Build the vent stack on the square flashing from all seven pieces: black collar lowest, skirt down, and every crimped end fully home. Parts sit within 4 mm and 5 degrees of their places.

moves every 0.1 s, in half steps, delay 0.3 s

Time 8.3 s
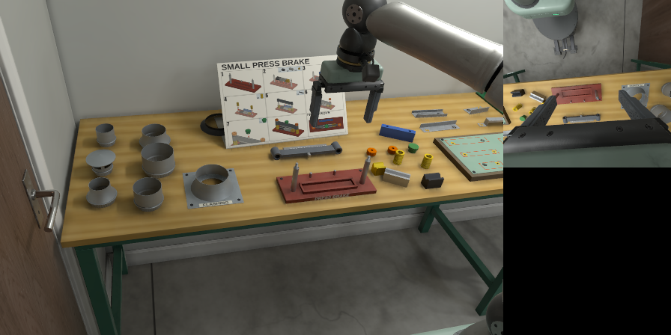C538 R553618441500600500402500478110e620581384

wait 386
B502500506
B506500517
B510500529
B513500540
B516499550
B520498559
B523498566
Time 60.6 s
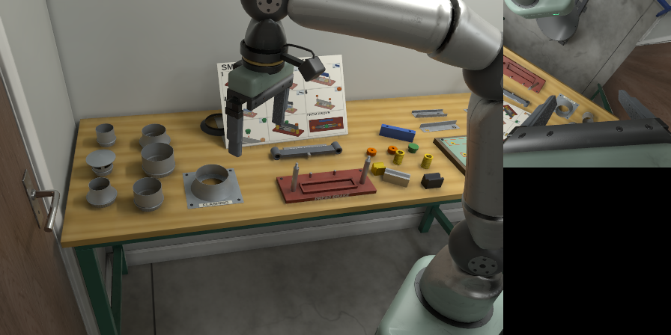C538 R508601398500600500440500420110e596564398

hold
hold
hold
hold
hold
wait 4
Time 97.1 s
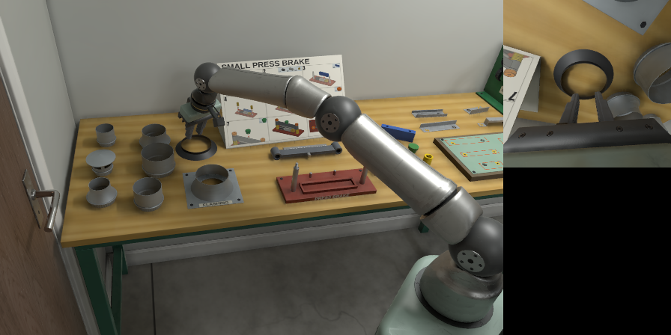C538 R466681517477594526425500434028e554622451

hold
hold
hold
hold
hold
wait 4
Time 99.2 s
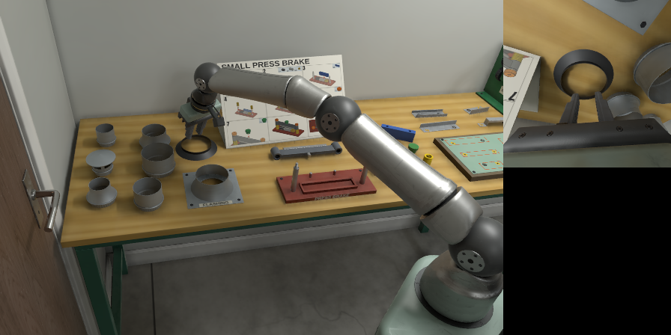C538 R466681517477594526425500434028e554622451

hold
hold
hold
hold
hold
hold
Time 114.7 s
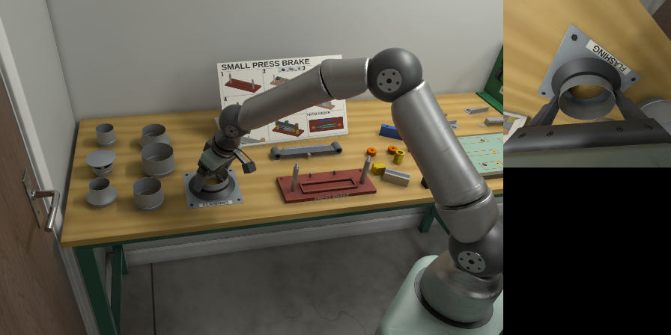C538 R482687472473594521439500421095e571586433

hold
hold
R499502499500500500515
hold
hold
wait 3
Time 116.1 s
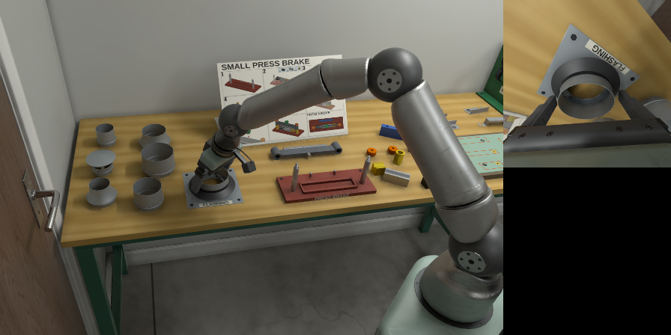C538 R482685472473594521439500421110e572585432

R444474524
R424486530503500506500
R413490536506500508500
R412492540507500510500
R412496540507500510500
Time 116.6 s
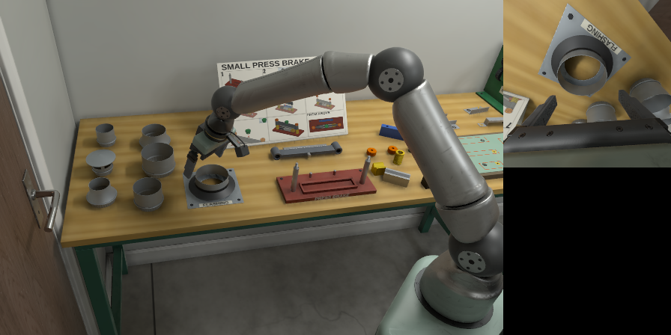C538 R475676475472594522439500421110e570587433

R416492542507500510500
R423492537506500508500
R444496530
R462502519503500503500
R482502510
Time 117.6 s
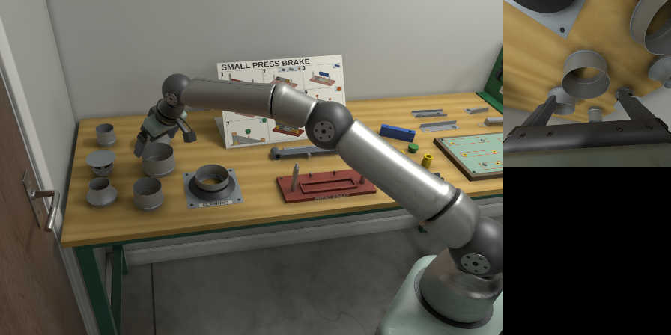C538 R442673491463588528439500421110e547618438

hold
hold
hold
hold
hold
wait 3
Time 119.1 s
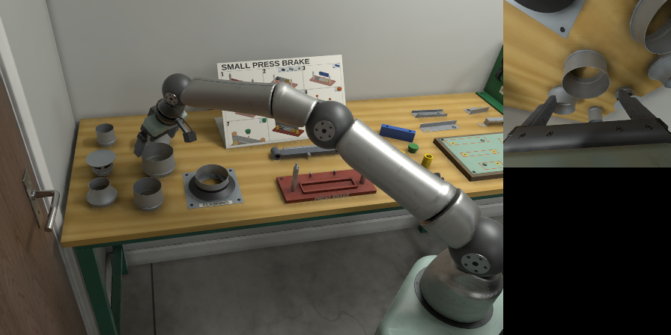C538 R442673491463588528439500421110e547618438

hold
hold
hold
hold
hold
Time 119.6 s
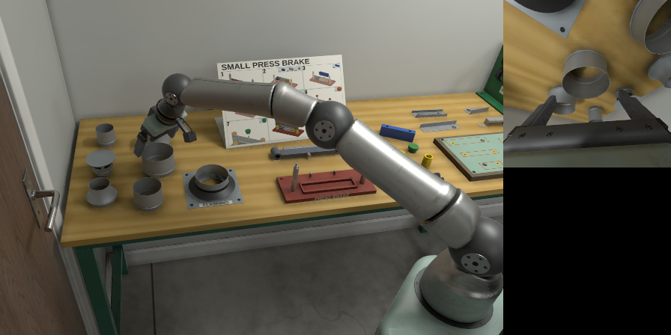C538 R442673491463588528439500421110e547618438

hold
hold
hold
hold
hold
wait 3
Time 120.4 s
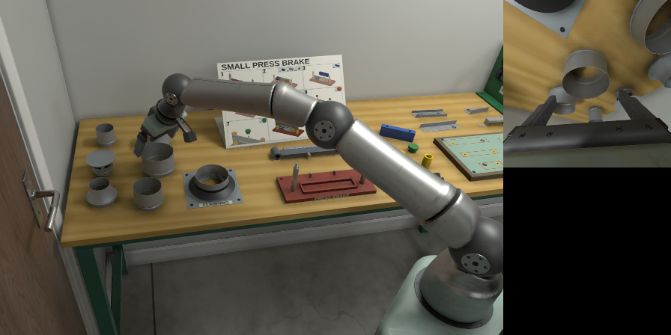C538 R442673491463588528439500421110e547618438

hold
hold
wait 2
R500504500
R500516500
R501532499
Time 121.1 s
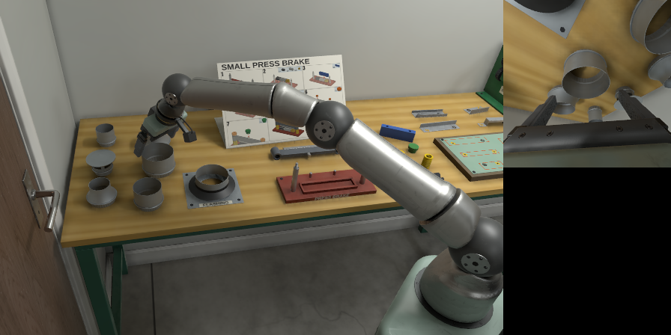C538 R442673491463588528439500421110e547618438

R501548499
R500556500
R500548500
R501534499
R501516499
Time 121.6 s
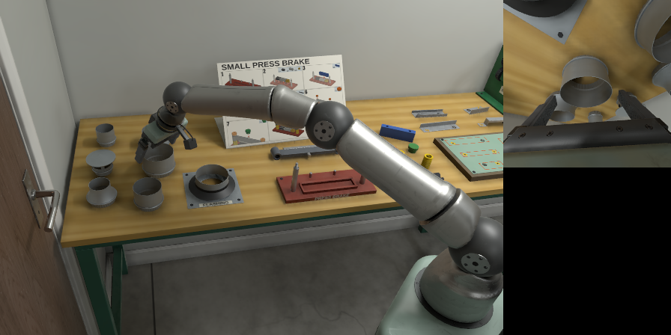C538 R442682490463588528439500421110e546619438

hold
hold
hold
hold
hold
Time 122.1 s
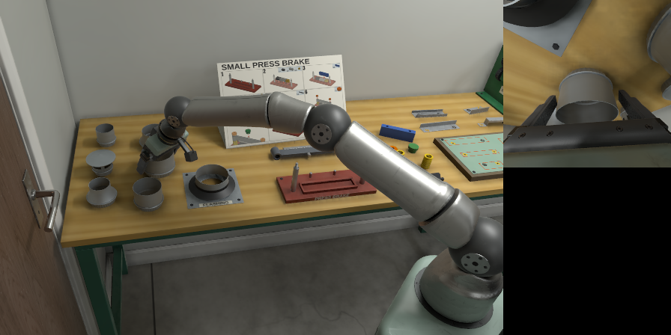C538 R442688490463588528439500421110e546620439

hold
hold
hold
hold
hold
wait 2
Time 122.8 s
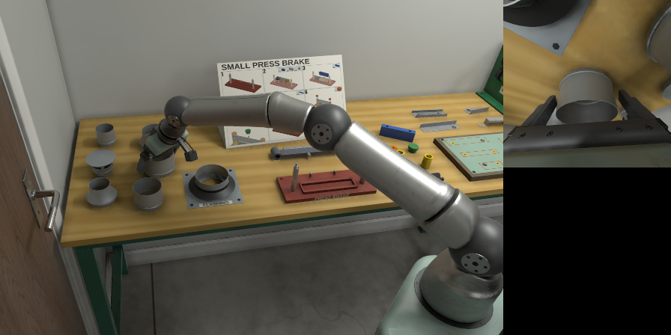C538 R442688490463588528439500421110e546620439

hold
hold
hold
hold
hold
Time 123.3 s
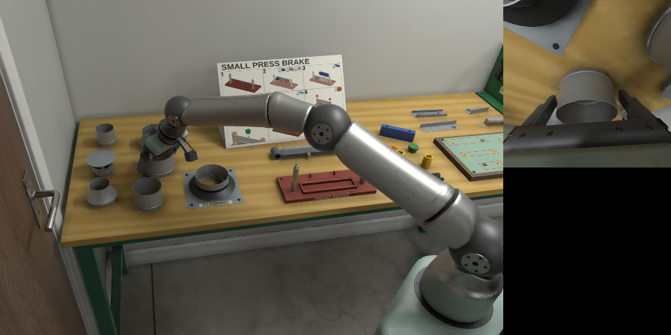C538 R442688490463588528439500421110e546620439

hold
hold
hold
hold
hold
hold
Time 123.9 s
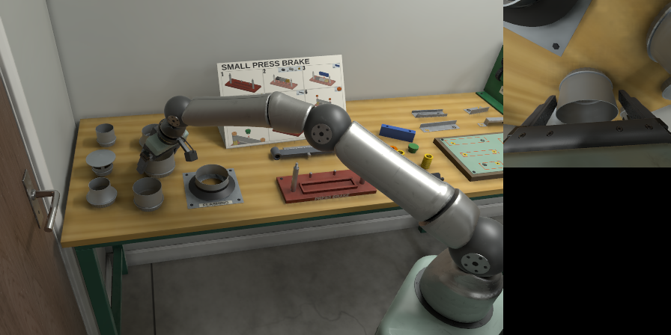C538 R442688490463588528439500421110e546620439

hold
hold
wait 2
R500502500500500500460
R500502500500500500460
R500500500500500500460
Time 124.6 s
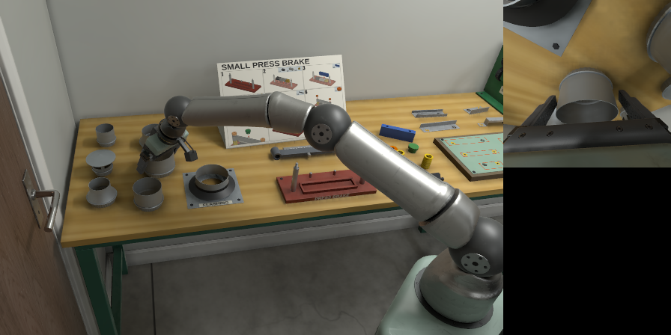C538 R442688490463588528439500421110e546620439

R500500500500500500490
R500500500500500500490
R499500501500500500490
hold
R500488500
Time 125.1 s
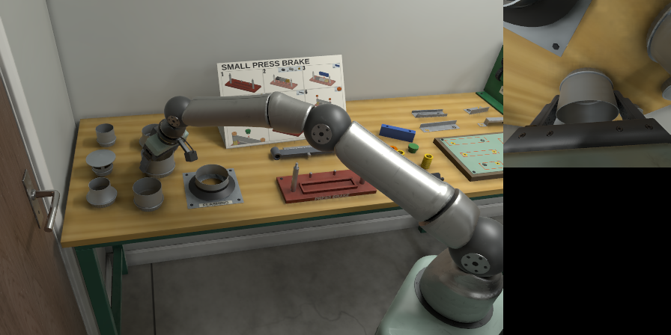C538 R442688490463588529439500421090e546620439

R501472499
R513450493e520464502
R532434484500498500500
R556434473500496500500
R577450463500494500500
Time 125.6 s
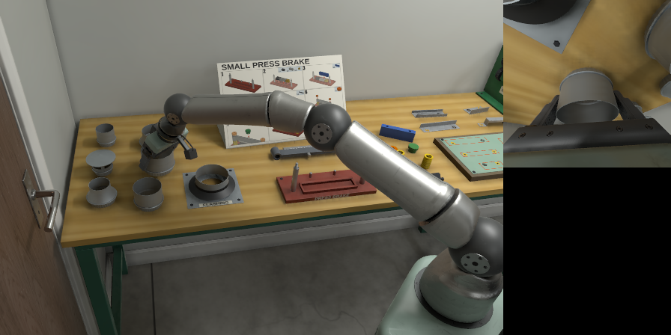C538 R443684490463588529439500421090e548617439

R588468457500492500500
R594480457499492499500
R592492458499494499500
R590500461499494499500
R571508468499494499500
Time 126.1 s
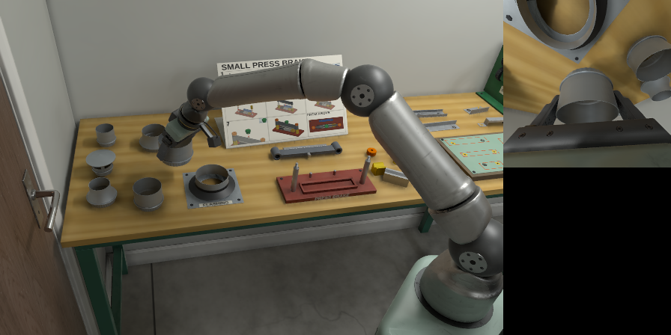C538 R462670481461588527443500418090e568589434

R549516480
R527514489
R510506496
hold
hold
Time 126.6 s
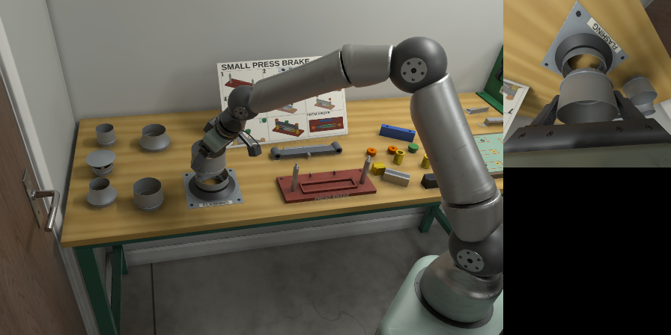C538 R481672473460588525447500415090e580578429

hold
hold
hold
hold
hold
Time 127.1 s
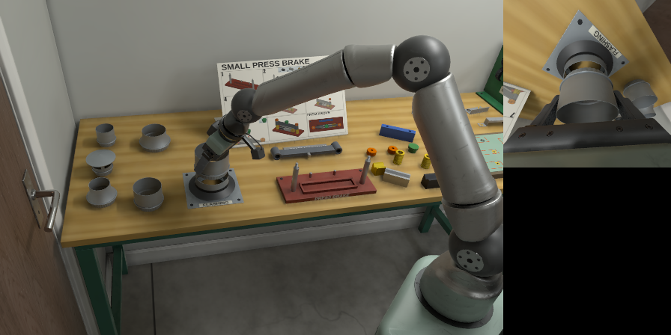C538 R481672472460588525447500415090e580578429

hold
hold
R500508500
R500518503
R500520503
R500518500
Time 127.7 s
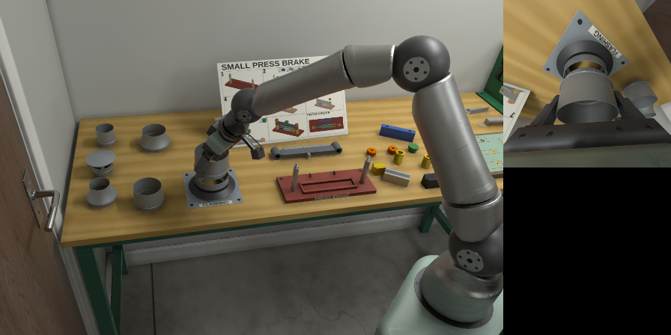C538 R481673472460588525447500415090e579578429

R500520500
R500524500
R500534500
R500544500
R500550500
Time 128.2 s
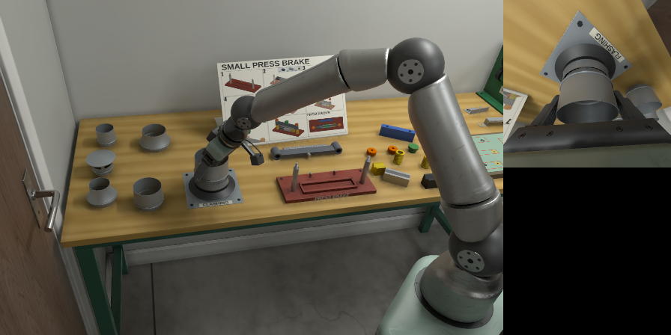C538 R481677473460588525447500415090e577580430

R500554500
R500552500
R500550500
R500550500499500499500
hold
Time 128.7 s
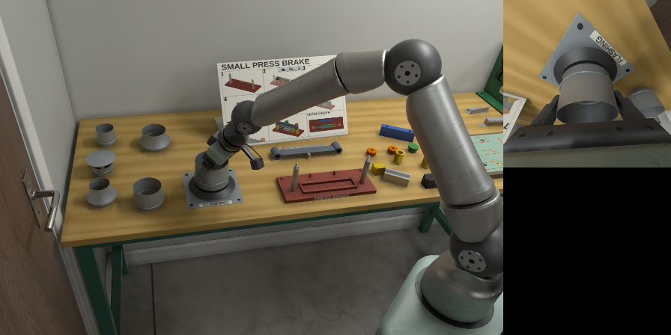C538 R481680473459588525447500415090e576581430

hold
hold
hold
hold
hold
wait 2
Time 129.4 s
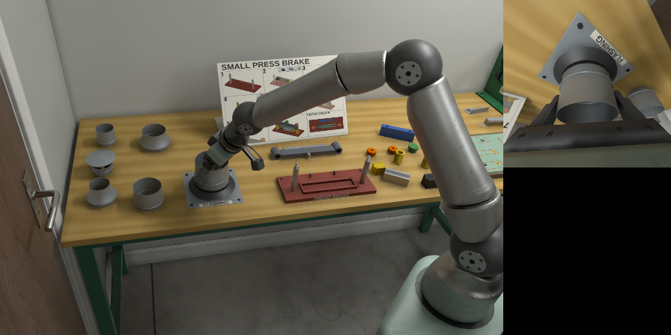C538 R481680473458587526447500415090e576580430

R500526500
R500506500
R501502499
R500500500
hold
hold
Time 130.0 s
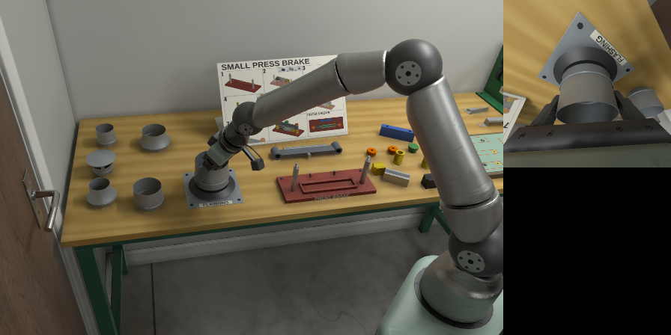C538 R481680473459587526447500415090e577580430

hold
hold
hold
hold
hold
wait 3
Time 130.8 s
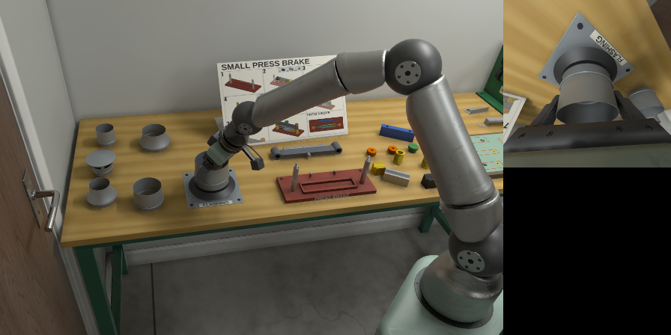C538 R481680473459588525447500415090e577580430

hold
hold
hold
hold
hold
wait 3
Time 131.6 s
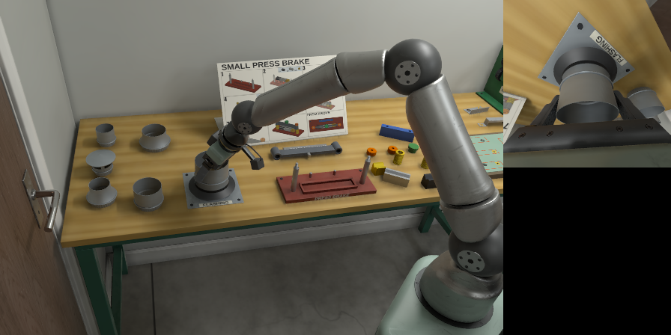C538 R481680473459588525447500415090e577580430

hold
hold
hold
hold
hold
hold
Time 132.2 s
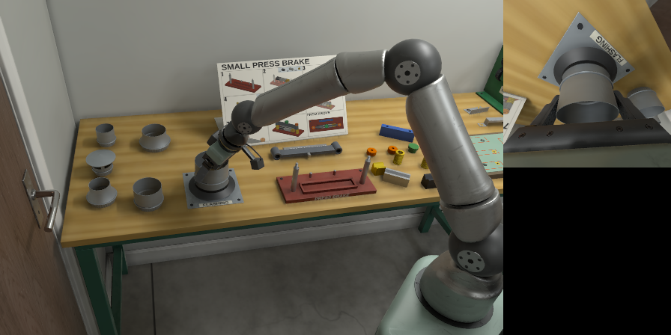C538 R481680473460588525447500415090e577580430

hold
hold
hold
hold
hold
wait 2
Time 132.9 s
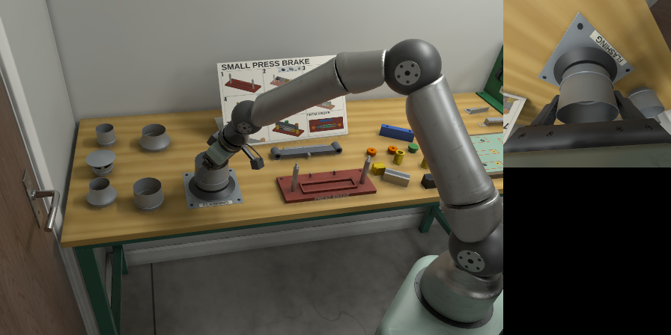C538 R481680473460588525447500415090e577580430

R500502500499500499520
hold
hold
hold
hold
R500498500
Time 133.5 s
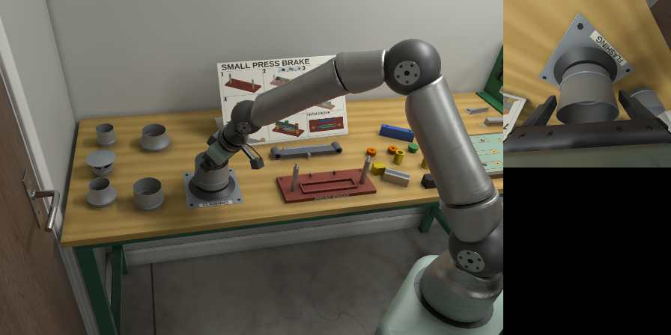C538 R481680473460588525447500415110e577580430

R500488500
R500474500
R500458500
R500442500
R495444509
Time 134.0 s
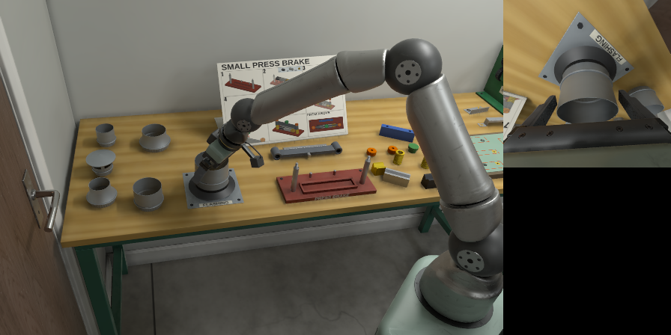C538 R481677473460588524447500415110e578580430

R481456526501500501500
R462476546503500503500
R445488566506500508500e471538542
R433498577509500514500
R430504580510500518500
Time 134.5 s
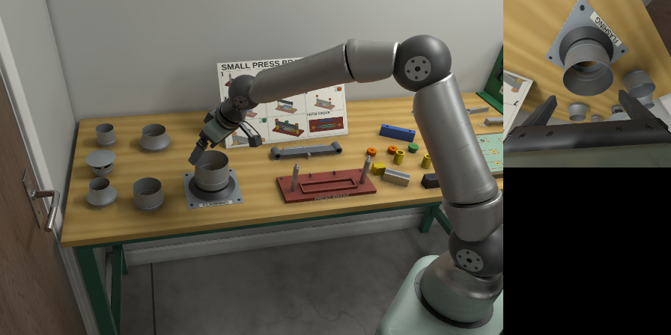C538 R477664478459588525447500415110e579580431

R426508575512500520500
R426512575513500521500
R424516574513500521500
R424518574513500521500
R425522567513500521500
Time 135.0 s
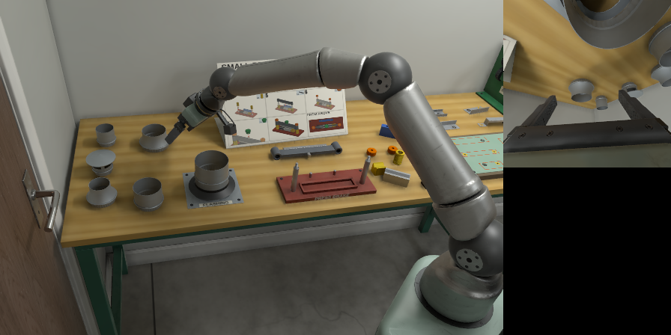C538 R457665500446577533447500415110e567595443

R427524560512500520500
R439528547509500514500
R460530531506500508500
R476520513
R492508503503500503500
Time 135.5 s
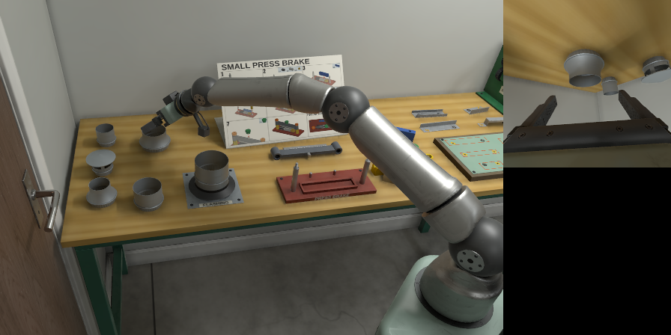C538 R438672518435564541447500415110e554620450

hold
hold
hold
hold
hold
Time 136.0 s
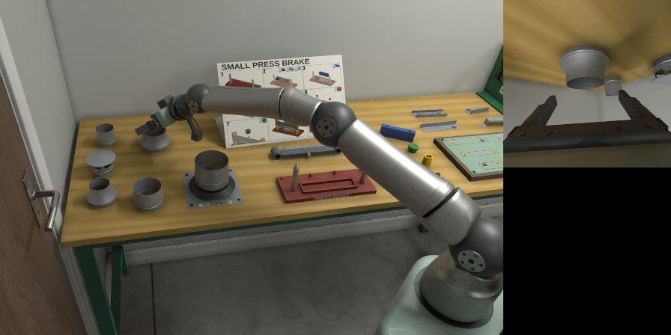C538 R435674519433562542447500415110e552625450

hold
hold
hold
hold
hold
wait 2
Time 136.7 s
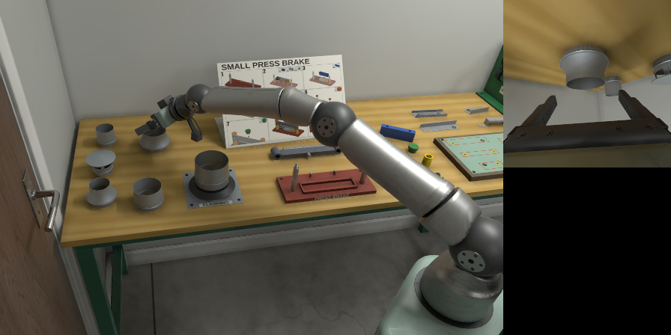C538 R435674519433562542447500415110e552625450

hold
R499518501500500500486
R499536501
R499538501
R500528500
R500518500
hold
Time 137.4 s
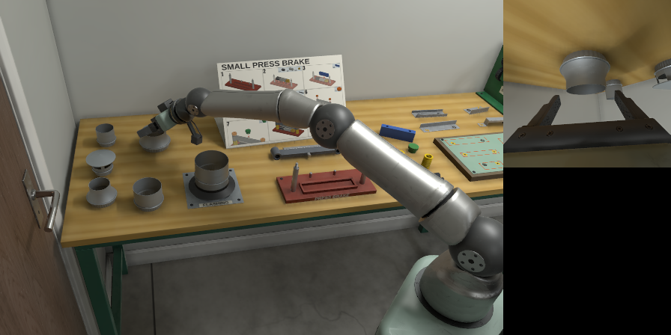C538 R435679519433562542447500415096e551627451

R500500500
hold
hold
hold
hold
hold
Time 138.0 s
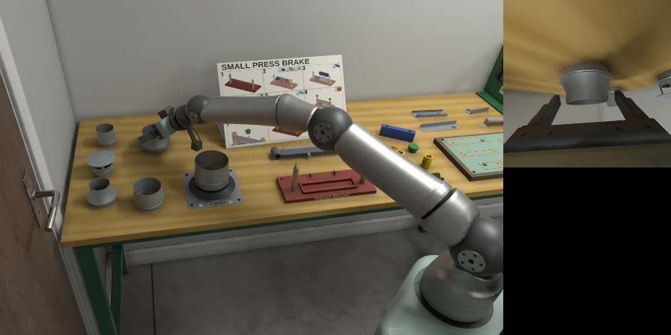C538 R435683519433562542447500415096e551628451

hold
hold
hold
hold
hold
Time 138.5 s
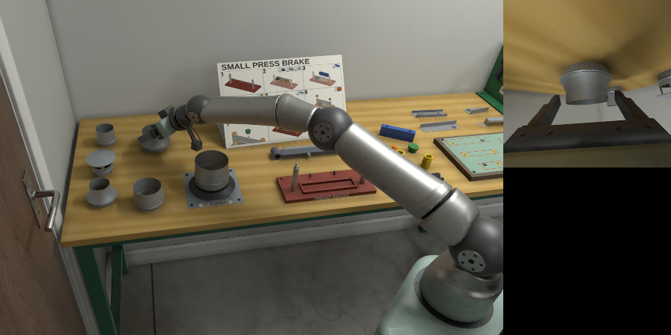C538 R435682519433562542447500415096e551628451

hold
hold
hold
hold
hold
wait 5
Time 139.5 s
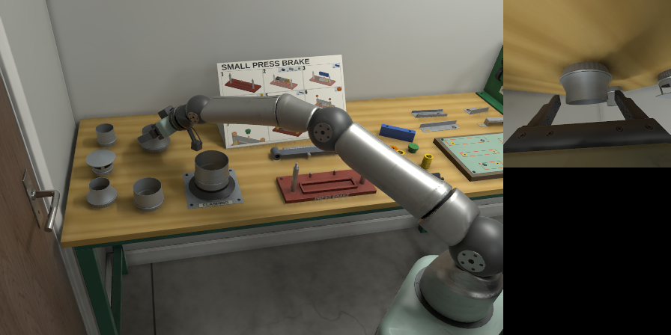C538 R435682519433562542447500415096e551628451

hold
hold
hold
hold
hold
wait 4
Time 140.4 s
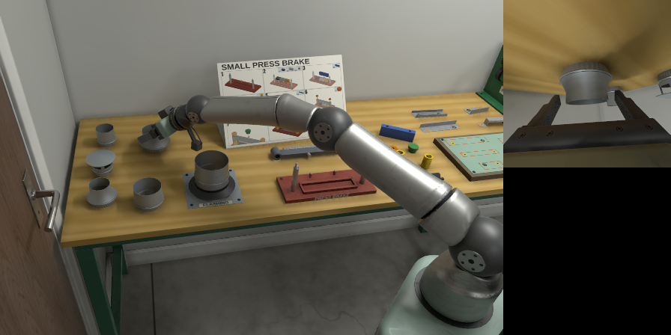C538 R435682519433562542447500415096e551628451

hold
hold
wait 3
R500500500500500500460
R500500500500500500460
R500500500500500500460
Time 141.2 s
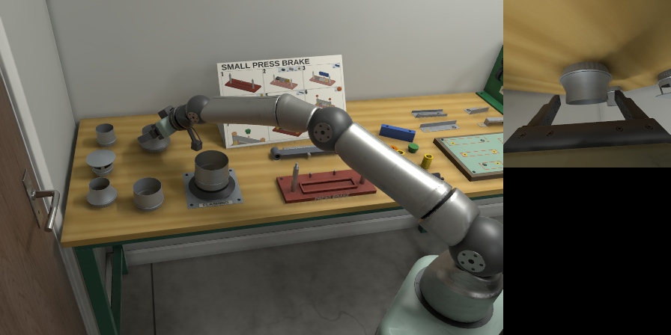C538 R435682519433562542447500415096e551628451

R500500500500500500490
R500500500500500500490
R500500500500500500490
R500498500
R500482500
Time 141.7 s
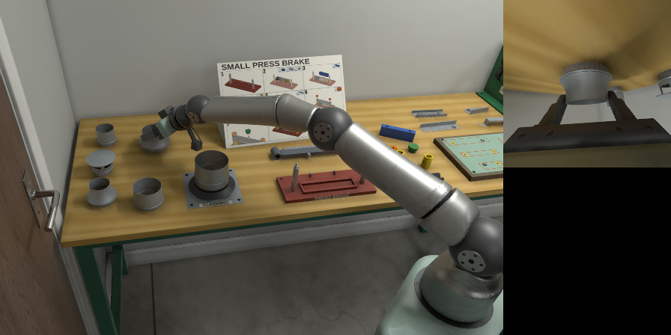C538 R435682519433562542447500415072e551628451

R501462499
R517440485
R533428468
R550424453
R561438442
R568448435
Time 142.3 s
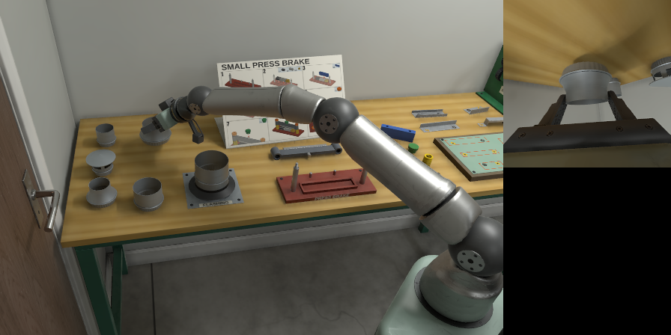C538 R439670516433561542447500415072e555616448

R570458429
R572466427
R573472426
R573480426
R573486423
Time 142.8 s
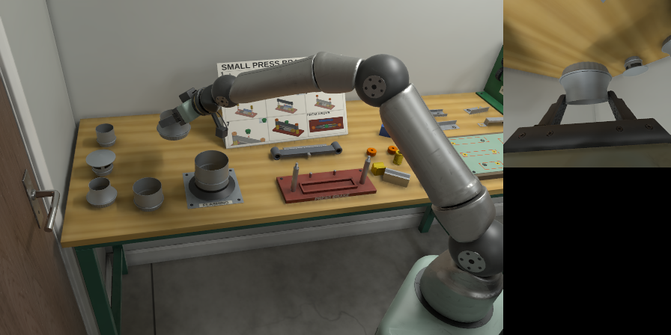C538 R457656498433561542447500415072e570586433

R572494422
R566502428
R551510444
R532514464
R514512483
